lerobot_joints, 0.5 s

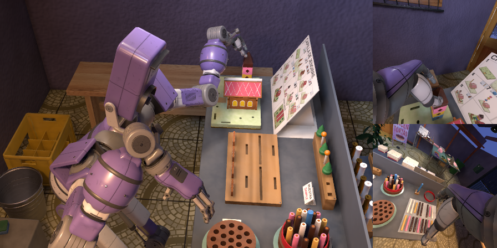R joints 148 62 -64 108 -86 110 -134, 417 -269 1284, 0 0 -100, 100 0 0, 96, tips 15 -12 123, 21 106 124, 4 106 125, -13 107 122. L joints 62 49 80 75 -8 -79 23, 230 836 1017, 56 18 -81, 29 -96 -1, 25, tips 15 -19 124, 15 -75 125, 7 -43 74, -10 -40 66. Torso joints 414. Base. Camera 714 -905 2171, -31 68 -66, 92 39 -3
{"right_j1.pos": 148.0, "right_j2.pos": 62.4, "right_j3.pos": -63.8, "right_j4.pos": 108.1, "right_j5.pos": -86.5, "right_j6.pos": 110.4, "right_j7.pos": -134.3, "right_grip.pos": 100, "right_thumb_x.pos": 15.0, "right_thumb_y.pos": -12.0, "right_thumb_z.pos": 123.1, "right_index_x.pos": 21.1, "right_index_y.pos": 105.6, "right_index_z.pos": 124.2, "right_middle_x.pos": 4.0, "right_middle_y.pos": 106.3, "right_middle_z.pos": 125.3, "right_ring_x.pos": -12.5, "right_ring_y.pos": 106.7, "right_ring_z.pos": 121.6, "left_j1.pos": 62.2, "left_j2.pos": 48.8, "left_j3.pos": 80.0, "left_j4.pos": 75.3, "left_j5.pos": -7.7, "left_j6.pos": -79.3, "left_j7.pos": 22.5, "left_grip.pos": 26, "left_thumb_x.pos": 15.0, "left_thumb_y.pos": -18.7, "left_thumb_z.pos": 124.3, "left_index_x.pos": 15.1, "left_index_y.pos": -74.5, "left_index_z.pos": 125.2, "left_middle_x.pos": 6.6, "left_middle_y.pos": -43.3, "left_middle_z.pos": 73.8, "left_ring_x.pos": -9.9, "left_ring_y.pos": -40.2, "left_ring_z.pos": 65.7, "t1.pos": 413.7, "forward.pos": 0.0, "left.pos": 0.0, "turn_left.pos": 0.0}

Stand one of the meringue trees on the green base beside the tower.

{"right_j1.pos": 148.0, "right_j2.pos": 62.3, "right_j3.pos": -63.8, "right_j4.pos": 108.0, "right_j5.pos": -86.5, "right_j6.pos": 110.3, "right_j7.pos": -134.3, "right_grip.pos": 100, "right_thumb_x.pos": 14.9, "right_thumb_y.pos": -12.0, "right_thumb_z.pos": 123.1, "right_index_x.pos": 21.1, "right_index_y.pos": 105.6, "right_index_z.pos": 124.2, "right_middle_x.pos": 3.9, "right_middle_y.pos": 106.3, "right_middle_z.pos": 125.3, "right_ring_x.pos": -12.6, "right_ring_y.pos": 106.7, "right_ring_z.pos": 121.6, "left_j1.pos": 64.6, "left_j2.pos": 45.9, "left_j3.pos": 73.4, "left_j4.pos": 92.9, "left_j5.pos": -10.0, "left_j6.pos": -95.1, "left_j7.pos": 26.1, "left_grip.pos": 28, "left_thumb_x.pos": 15.0, "left_thumb_y.pos": -17.7, "left_thumb_z.pos": 124.3, "left_index_x.pos": 15.1, "left_index_y.pos": -74.9, "left_index_z.pos": 125.1, "left_middle_x.pos": 6.6, "left_middle_y.pos": -43.4, "left_middle_z.pos": 74.5, "left_ring_x.pos": -9.8, "left_ring_y.pos": -40.2, "left_ring_z.pos": 65.5, "t1.pos": 413.6, "forward.pos": 0.0, "left.pos": 0.2, "turn_left.pos": 0.0}
